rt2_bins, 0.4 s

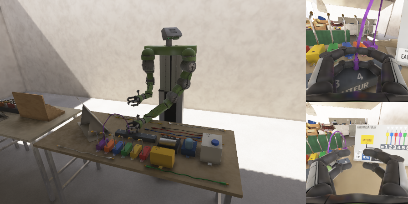R 388 -290 213, 89 -46 -8, -46 -89 1, 26, tips 18 -21 131, 18 21 131, -18 21 131, -18 -21 131. L 621 -205 76, 93 -37 -1, -37 -93 0, 0, tips 19 7 129, 18 -8 131, -18 -13 130, -18 11 129. Base. Camera 1739 386 827, -88 -29 -38, -30 95 -3

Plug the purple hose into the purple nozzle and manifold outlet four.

0 128 128 128 128 128 128 202 128 128 128 128 128 128 128 128 128 128 128 128 128 128 131 128 129 128 255 128 130 131 128 125 131 128 126 131 128 130 131 128 128 128
